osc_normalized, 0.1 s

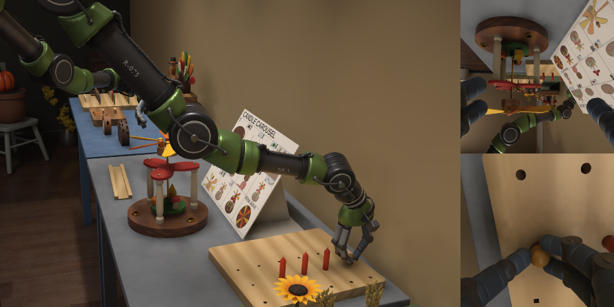R 580 -621 49, 0 0 -100, -90 43 0, 7, tips 0 -13 145, 12 11 147, -12 12 147. L 661 165 221, -33 -79 -51, 90 -43 9, 90, tips 0 54 145, 12 -53 146, -12 -53 146. Base. Camera -493 -1123 685, 73 61 -32, 65 -76 3

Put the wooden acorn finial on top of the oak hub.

[0.000, 0.000, 0.000, 0.000, 0.000, 0.000, 1.00, 0.000, 0.000, 0.000, 0.000, 0.000, 0.000, 0.000, 0.000, 0.000, 0.000, 0.000, 0.000, 0.000, 0.000, 0.000, -0.43, 0.000, 0.000, 0.000, 0.000, 0.000, 0.000, 0.000, 0.000, 0.000, 0.000, 0.000, 0.000]
